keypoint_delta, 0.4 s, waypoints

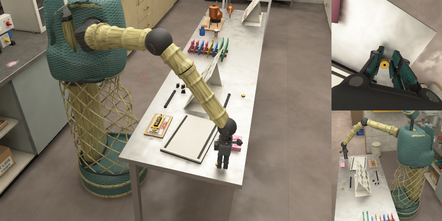R 272 1117 1062, 1 100 0, -14 0 -99, 24. Base. Camera 1149, 0 60 80, 100 1 0

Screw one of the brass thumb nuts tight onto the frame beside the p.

R471443521501499490496499510 B500500500
